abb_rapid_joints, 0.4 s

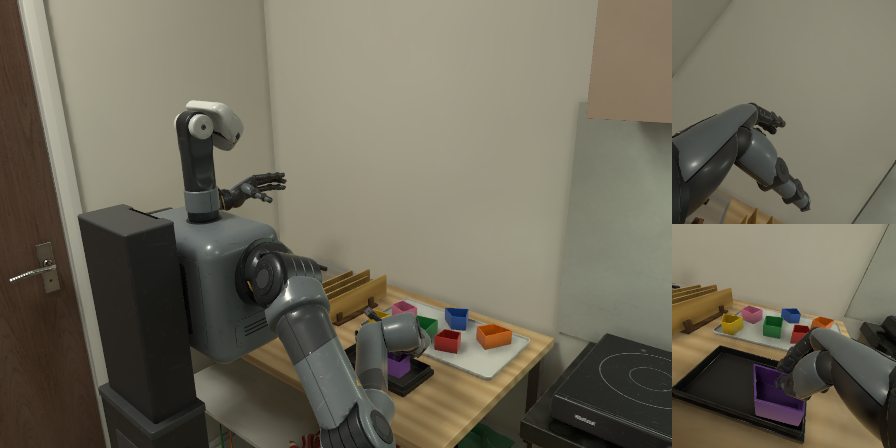R joints -25 54 -16 139 24 -42 57, 426 -196 74, 10 48 -87, 99 -7 8, 0, tips 16 40 123, 24 53 125, 6 53 124, -14 43 56. L joints -1 22 35 132 81 -54 43, 521 341 388, 49 -87 -8, -84 -44 -32, 96, tips 17 13 122, 29 -106 123, 6 -107 125, -18 -107 121. Torso joints 656. Base. Camera -517 -899 795, 69 66 -31, 68 -73 -3
T_ROB_R: MoveAbsJ [-25.2,53.6,-15.7,139.3,24.5,-42.0,57.3], vmax, fine, tool0;
T_ROB_R: g_MoveTo 0.0;
T_ROB_R: Set_thumb [16.4,40.4,122.9];
T_ROB_R: Set_index [24.0,53.1,125.0];
T_ROB_R: Set_middle [5.6,52.8,124.1];
T_ROB_R: Set_ring [-13.6,43.2,56.2];
T_ROB_L: MoveAbsJ [-1.0,22.4,35.5,131.9,80.5,-53.9,42.8], vmax, fine, tool0;
T_ROB_L: g_MoveTo 96.0;
T_ROB_L: Set_thumb [16.8,12.6,122.0];
T_ROB_L: Set_index [29.1,-105.9,123.5];
T_ROB_L: Set_middle [5.6,-106.9,124.6];
T_ROB_L: Set_ring [-18.0,-107.0,121.0];
Set_torso [656.4];
Set_base [0.0,0.0,0.0];

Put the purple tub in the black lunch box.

T_ROB_R: MoveAbsJ [-25.1,51.9,-16.0,137.8,23.6,-41.2,57.9], vmax, fine, tool0;
T_ROB_R: g_MoveTo 0.2;
T_ROB_R: Set_thumb [23.1,73.4,104.9];
T_ROB_R: Set_index [22.0,33.1,115.6];
T_ROB_R: Set_middle [5.6,36.9,114.6];
T_ROB_R: Set_ring [-13.5,43.3,56.0];
